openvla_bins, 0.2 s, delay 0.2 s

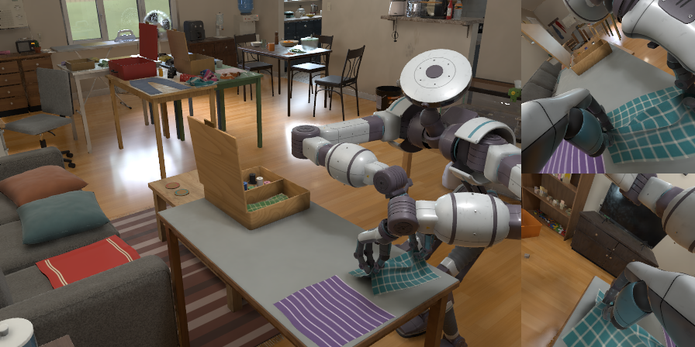R 511 253 1516, 3 92 39, 58 30 -75, 0, tips 22 51 152, 30 69 154, 6 65 152. L 349 292 1433, 6 94 33, 58 23 -78, 0, tips 22 -52 151, 30 -70 154, 6 -69 152. Base. Camera 915, -3 -92 -40

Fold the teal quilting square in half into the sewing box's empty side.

125 114 125 128 128 128 0 128 128 128 128 128 128 128 128 128 129 116 122 133 127 131 0 128 128 128 128 128 128 128 128 128 128 128 128
